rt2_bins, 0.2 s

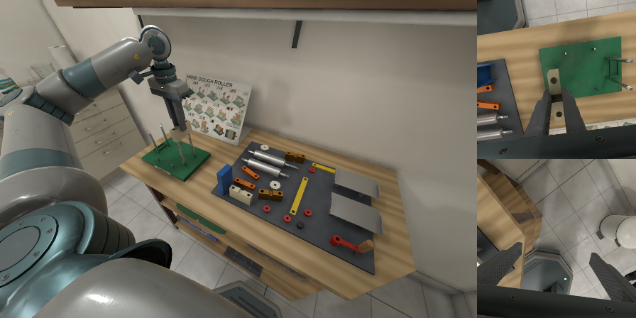R 405 -444 185, 0 0 -100, -69 -72 0, 128. L 472 486 214, 0 0 -100, 0 100 0, 20. Base. Head 29 44. Camera 125 40 546, 63 35 -70, 49 -87 0

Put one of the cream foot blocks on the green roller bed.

0 128 128 128 128 128 128 0 128 129 125 128 128 128 255 128 128 128 128 128
